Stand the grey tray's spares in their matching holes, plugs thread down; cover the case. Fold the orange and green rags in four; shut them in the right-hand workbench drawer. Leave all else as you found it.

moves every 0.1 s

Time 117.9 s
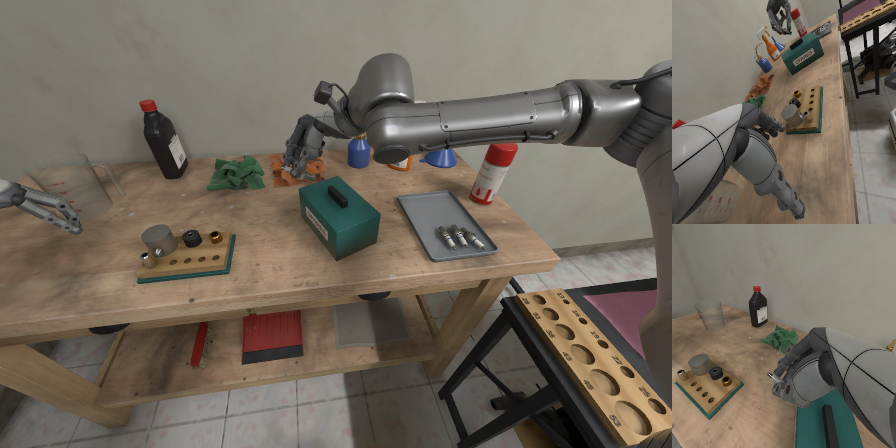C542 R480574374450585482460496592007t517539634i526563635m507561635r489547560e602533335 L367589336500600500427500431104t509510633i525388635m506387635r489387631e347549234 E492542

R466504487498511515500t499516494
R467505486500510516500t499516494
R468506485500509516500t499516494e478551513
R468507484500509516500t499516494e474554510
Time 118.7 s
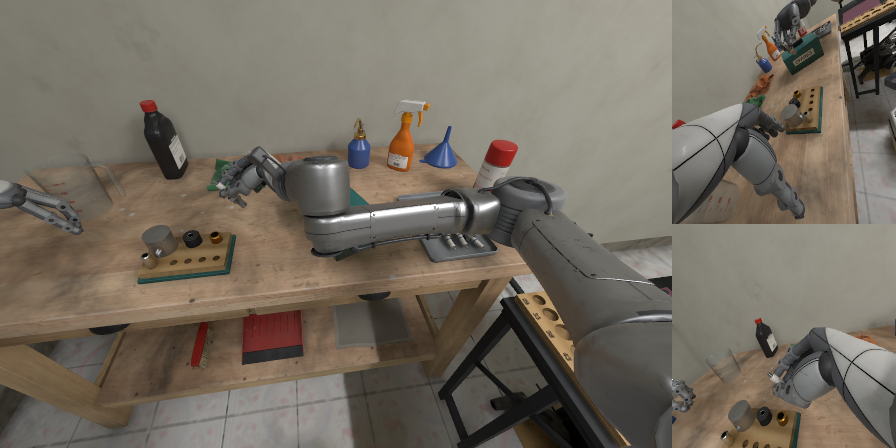C542 R449578362415553501492486599007t517539634i526563635m507561635r489547560e580576342 L367590336500600500427500431104t509510633i525388635m506387635r489387631e347549234 E492542

R467508484501509516500t499515495
R467508484501509516500t499515495
R467508484501509516500t499516494e453549481
R467509484501509516500t499516494e452548475
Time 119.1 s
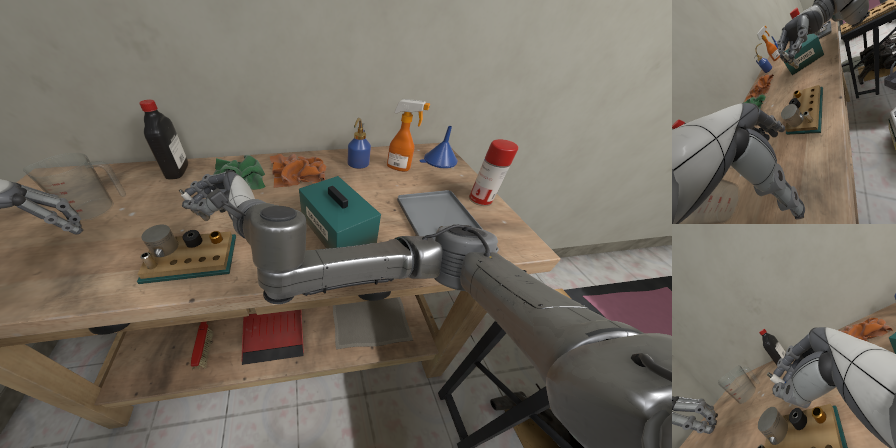C542 R432581355405529515511485598007t517539634i526563635m507561635r489547560e560598336 L368589336500600500427500431104t509510633i525388635m506387635r489387631e347549234 E492542

R468512484501509516500t499516494e450554464
R469518485501509515500t498516494e453552458
R471523487501509515500t498516494e459540460
R478528490501507512500t498515495e472527468
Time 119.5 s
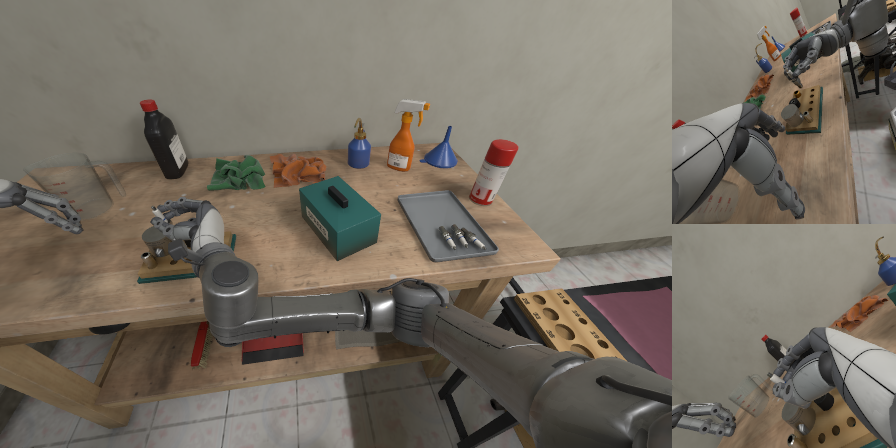C542 R419588350404508527526489596007t517539634i526563635m507561635r489547560e541618321 L368589336500600500427500431104t509510633i525388635m506387635r489387631e347549235 E492542

R486530493500505508500t498515495e484519477
R492527496500503506500t498515495e490513483
R495522498500502505500t498516494e494510488
R496517499500501503500t498516494
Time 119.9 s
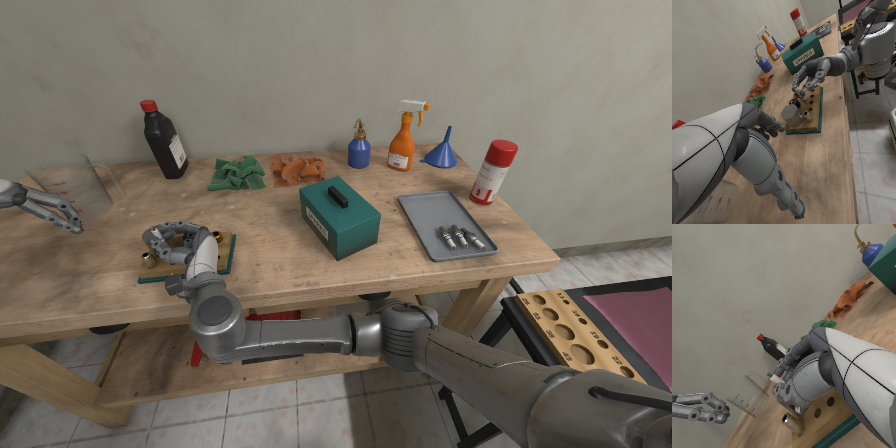C542 R414599349405500532532491594007t517539634i526563635m507561635r489547560e536625312 L368589336500600500427500431104t509510633i525388635m506387635r489387631e347549235 E492542

R498512499500501501500t498516494
R500505499t498515494
Rt498515495
R501499499t498515495
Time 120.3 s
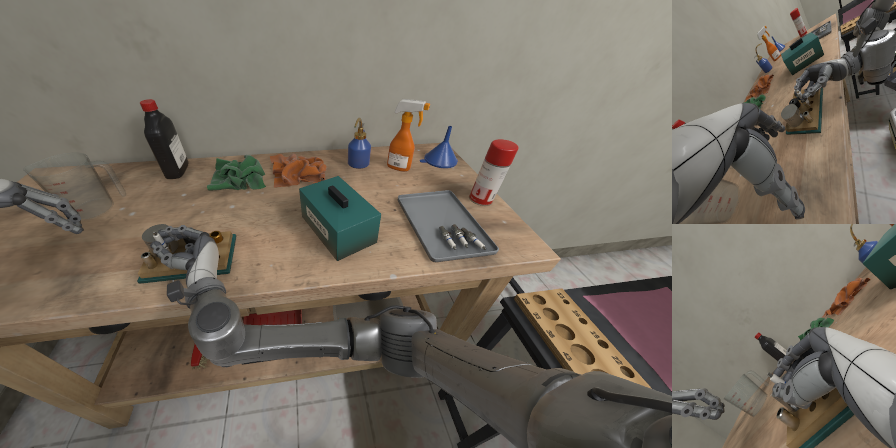C542 R414602349405499532532491594007t517539634i526563635m507561635r489547560e536626311 L368589336500600500427500431104t509510633i525388635m506387635r489387631e347549235 E492542

Rt498516495
R501499499500500501500t498516494
R502501499501500503500t498516494e497511485
R502504500502500503500t498516494e496520473
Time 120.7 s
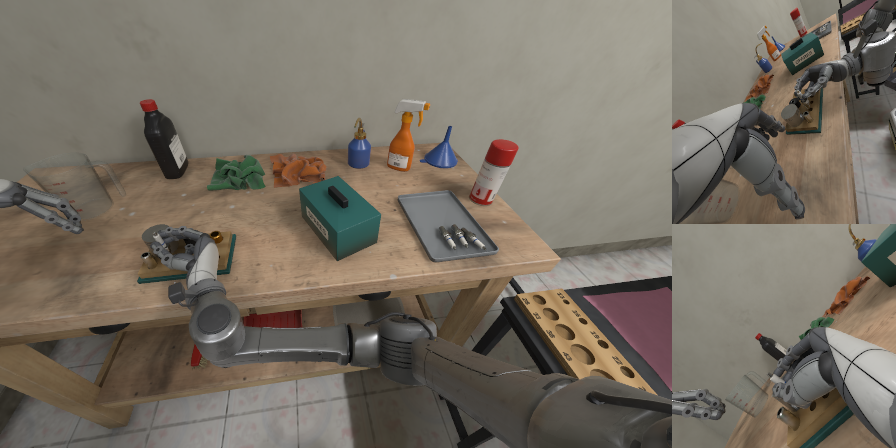C542 R414602349405497532532491594007t517539634i526563635m507561635r489547560e535628308 L368589336500600500427500431104t509510633i525388635m506387635r489387631e347549235 E492542

R503506499502500502500t498515495e496518474
R502505499501500502500t498515495e497512481
R502504500t498515495e497506489
R501502499t498516494e498503494
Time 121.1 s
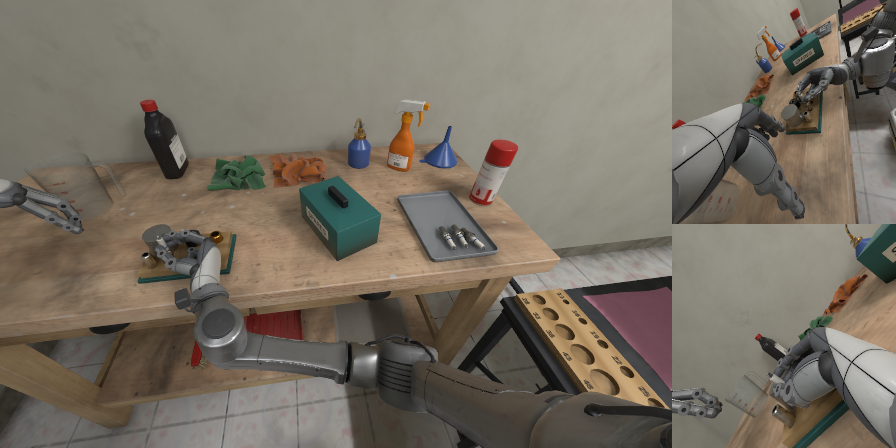C542 R414605349406495532533491594007t517539634i526563635m507561635r489547560e535634299 L368589337500600500427500431104t509510633i525388635m506387635r489387631e347549235 E492542

R501501499t498516494e498502496
R501501499t498516494e498502497
R501502499t498515495e498502496
R502502499t498515495e498502494
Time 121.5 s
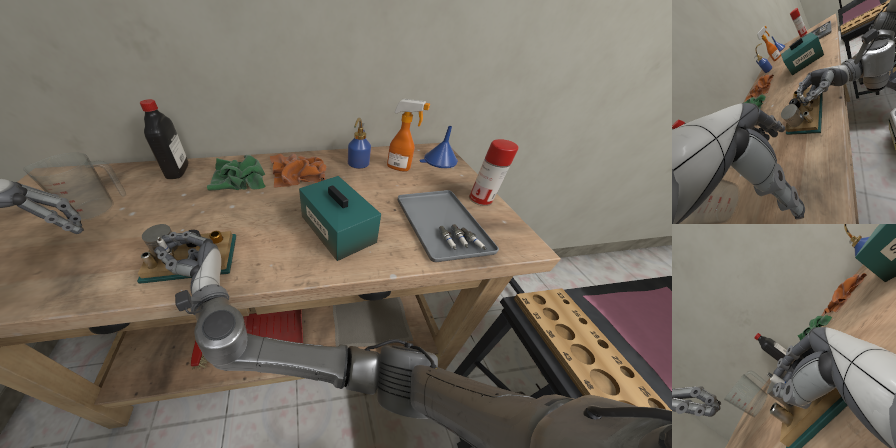C542 R414606349406495532533491594007t517539634i526563635m507561635r489547560e534635297 L368589337500600500427500431104t509510633i525388635m506387635r489387631e347549235 E492542

R502503499t498515495e498503493
R501504499t498515495e497504492
R501505500t498515495e497504492
R501505500t497515495e497503492
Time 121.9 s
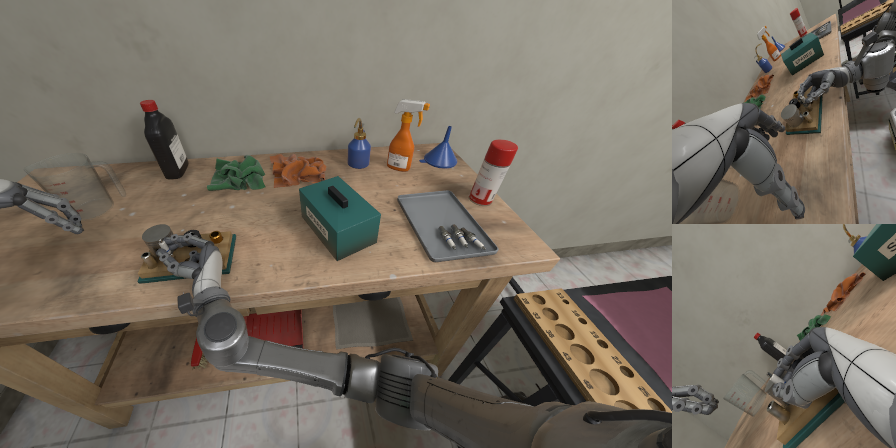C542 R414607349405494532533490594007t517539634i526563635m507561635r489547560e534637294 L368589337500600500427500431104t509510633i525388635m506387635r489387631e347549235 E492542

Rt497515495
Rt497515495
Rt497515495i498492497
Rt497515495
Rt498511496i499494498m500494497
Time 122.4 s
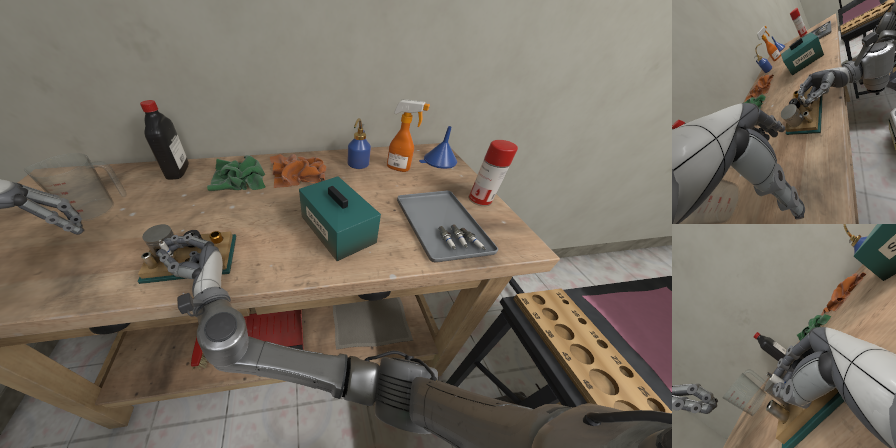C542 R414608350405495532533490594007t517539634i526562635m507561635r489547560e533638293 L368589337500600500427500431104t509510633i525388635m506387635r489387631e347549235 E492542

R501501499t499504499i500498499m500498499
R501499499t500499500i500501500m500501500e500497506
Ri500501500e501497507
Rt500499500i500501500m500501500
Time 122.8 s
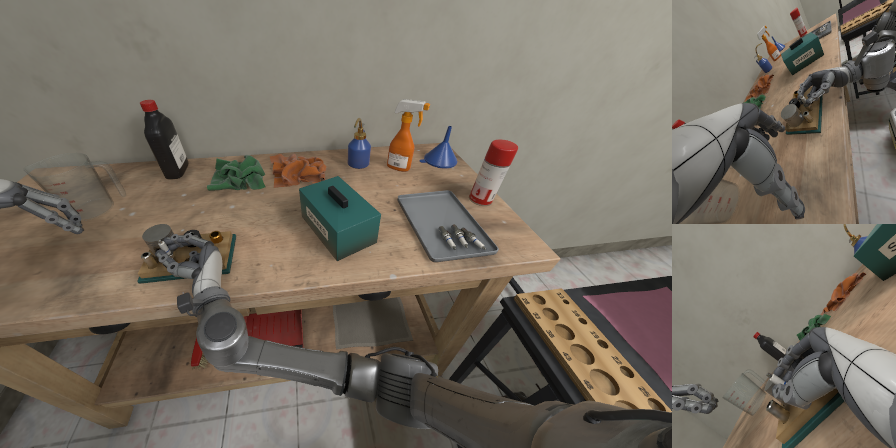C542 R414607349405495532532490594010t516537634i526564635m507563635r489547560e534637294 L368589337500600500427500431104t509510633i525388635m506387635r489387631e347549235 E492542

R502499499i500501500m500501500
Rt500498500i500503500m500503500
Rt499494500i500505500m500506500r500499503
Rr500497506
Rt499497500r500497507
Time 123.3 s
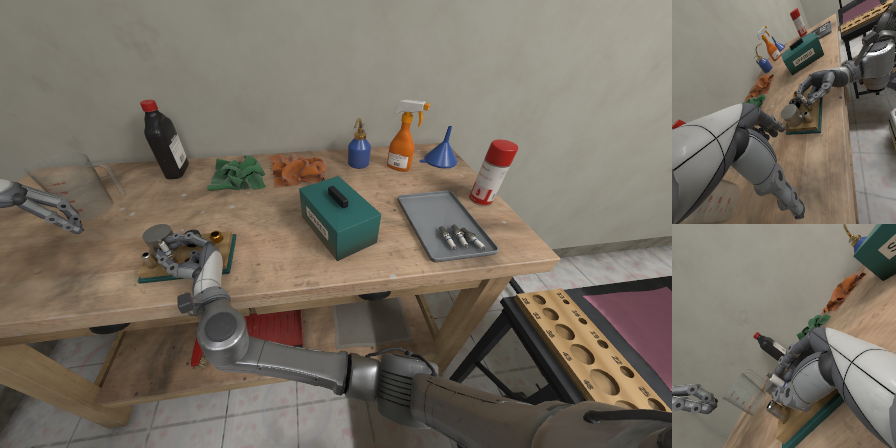C542 R414607349405495532533490594020t516532634i526568635m507568635r489546563e534637294 L368589337500600500427500431104t509510633i525388635m506387635r489387631e347549235 E492542

R501499499r500498507
Rr500499505
R501497499e499497504
R501495499r500500502e499496507
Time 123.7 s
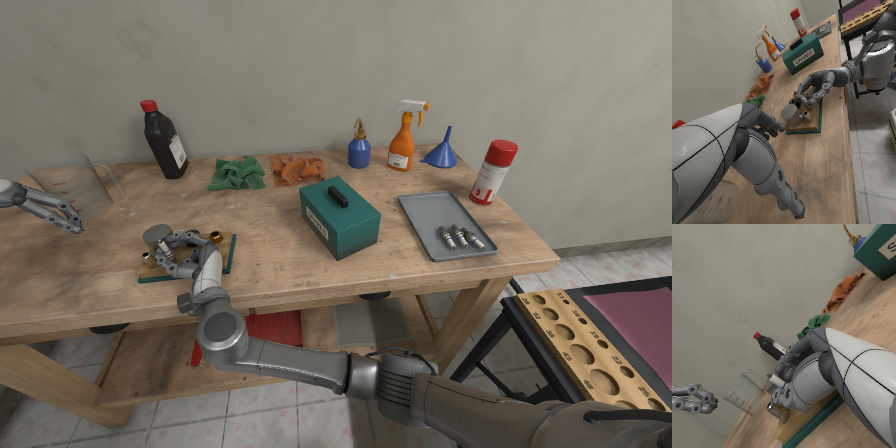C542 R414607349405495532533491594021t515532634i526569635m507569635r489543570e534637295 L368589337500600500427500431104t509510633i525388635m506387635r489387631e347549235 E492542

Re499497505
hold
hold
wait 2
R502499500
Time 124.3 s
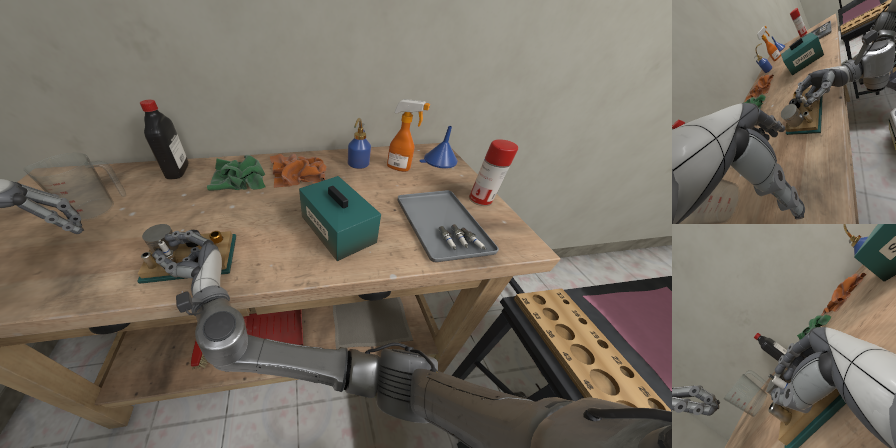C542 R414606349406495532533491594021t515532634i526569635m507569635r489543571e534636296 L368589337500600500427500431104t509510633i525388635m506387635r489387631e347549235 E492542

hold
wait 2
Rt501504500i500497500m500497500
Rt501505500i500495500m500495500
Rt501505500m500495500
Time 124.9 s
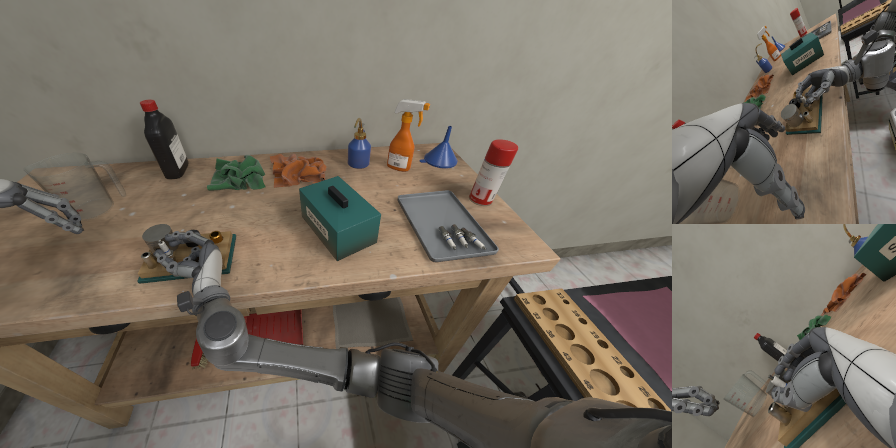C542 R414606349406495532533491594016t516535634i526567635m507567635r489543571e534636296 L368589337500600500427500431104t509510633i525388635m506387635r489387631e347549235 E492542

Rt501505500i500495500m500495500
Rt500500499i500495500m500495500
Rt500499500i500495500m500495500
Ri499499500m500495500
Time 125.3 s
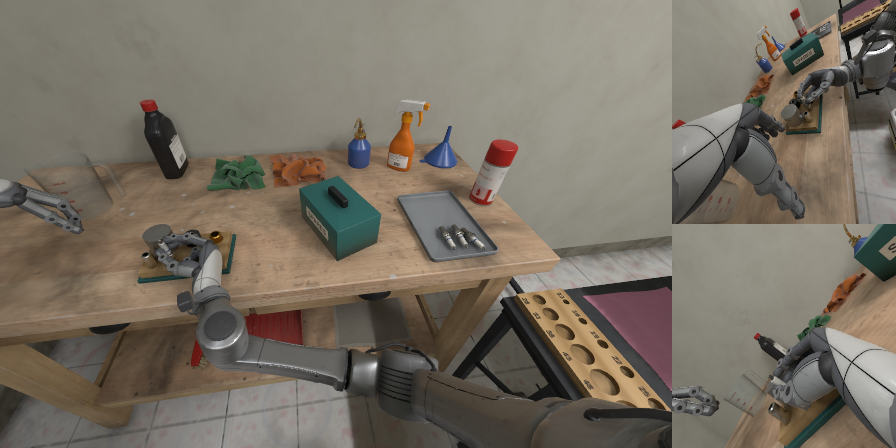C542 R414606349406495532533491594010t516536634i526562636m507561636r489543571e534636296 L368589337500600500427500431104t509510633i525388635m506387635r489387631e347549235 E492542

Rt501508499i499498499m500498499r500500499
Rt502516495i498495498m499497497r500500497
Rt502522493i498491497m499494496
Rt502519493m499493496r500500497
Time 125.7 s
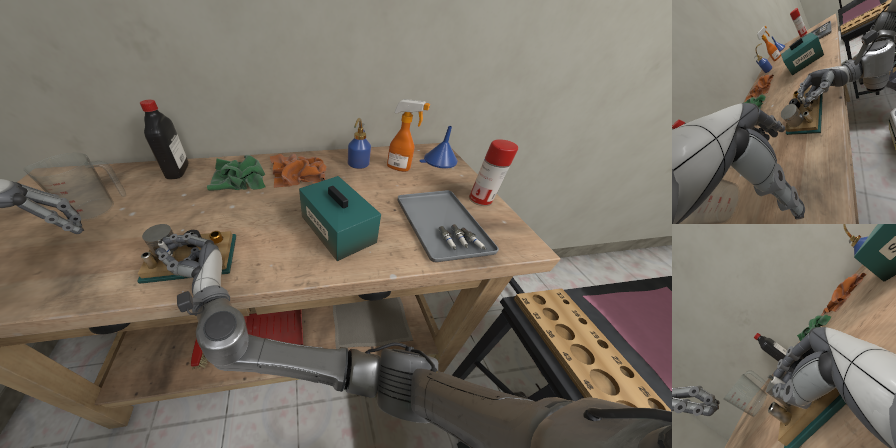C542 R414606349405495532533491594006t517539634i525561636m507561635r489544569e534636296 L368589337500600500427501431104t509510633i525388635m506387635r489387631e347549235 E492542

Rt502518494i499490496m500492496r500500497
Rt501517494r500500497
Rt501517494r500500497
R502498499t501518494r500501497
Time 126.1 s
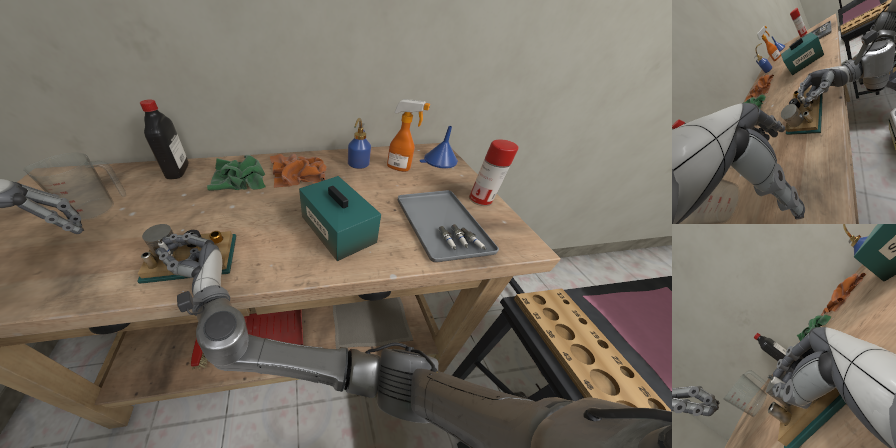C542 R414606349406495532533491594006t517539634i526561635m507560635r489544565e534636296 L368589337500600500427500431104t509510633i525388635m506387635r489387631e347549235 E492542

R502499499t501518494r500501497
R501500499t501518494m499493497r500501497
R501502499t502518494e497502495
R501504499t502518494r500501498e497504492
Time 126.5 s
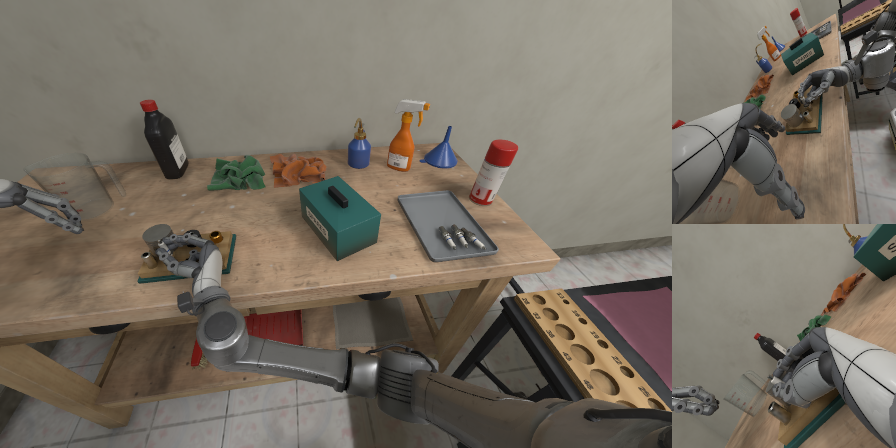C542 R414607349405494532533491594005t517539634i526561635m507560635r489545562e534636295 L368589337500600500427500431104t509510633i525388635m506387635r489387631e347549235 E492542

R501505500t501518494e497504491
R501506500t501518493r500502499e498504492
R501507500t501517493e498503493
R501507500t501517493e498503493
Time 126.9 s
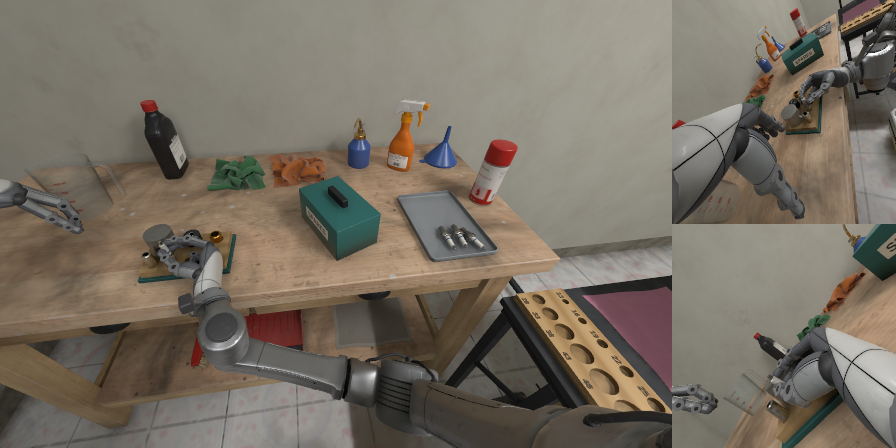C542 R414608349405495532532490594005t517539634i526561635m507561635r489547560e533638292 L368589337500600500427500431104t509510633i525388635m506387635r489387631e347549235 E492542

Rt501517494i497490496e499502494
R502506501t501517494
R502506501t502518494i497491497m499492496
Rt502518494i498491497
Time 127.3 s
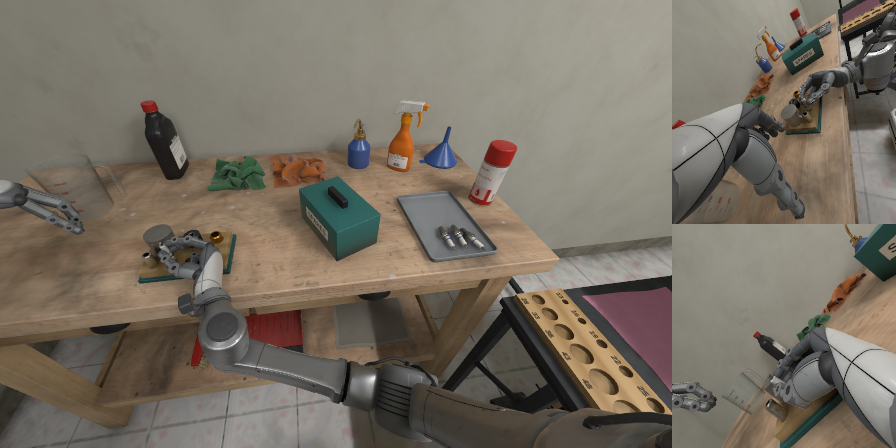C542 R414608350405496532532490594005t517539634i526561635m507561635r489547560e533639291 L368590337500600500427501431104t509510633i525388635m506387635r489387631e347550236 E492542

Rt502518494
R502504500t502517494
R502502500t502517494e502499505
R502501500t501509497i499495498m500496498e502497509
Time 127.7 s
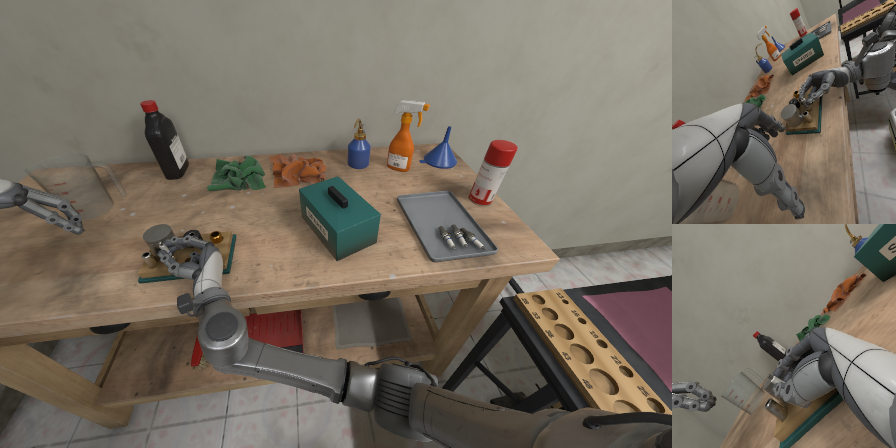C542 R414608350405497532532490594005t517540634i526561636m507561635r489547560e533638292 L368589337500600500427501431104t509510633i525388635m506387635r489387631e347550236 E492542

R502499500t500501500i500501500m500499500e502496509
R502499500t500499500m500501500e501496506
R502498500i500501500m500501500e500497504
Ri500501500m500501500e500498503
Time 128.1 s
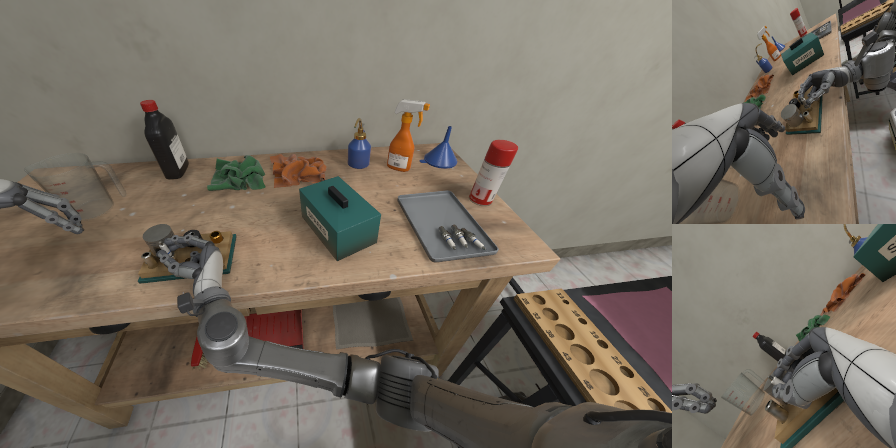C542 R414608349405496532533490594009t516537634i526563636m507562635r489547560e534637294 L368589337500600500427501431104t509510633i525388635m506387635r489387631e347549235 E492542

Rt500500499i500502500m500502500
Rt499496499i500505500m500505500
Rt499493500i500506500m500507500r500498505
Rr500497507
